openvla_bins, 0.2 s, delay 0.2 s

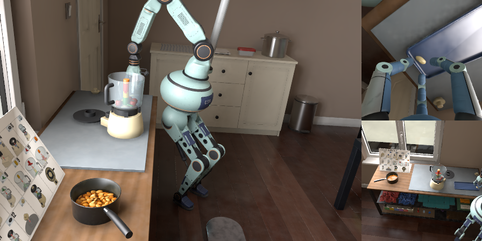R -291 -194 1987, -9 92 39, -82 15 -55, 40, tips 0 -28 147, 24 14 147, -24 14 147. Base. Camera 694, 9 -92 -39

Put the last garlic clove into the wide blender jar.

126 138 132 128 129 128 72 128 128 128 128 128 128 128 128 128 128 128 128
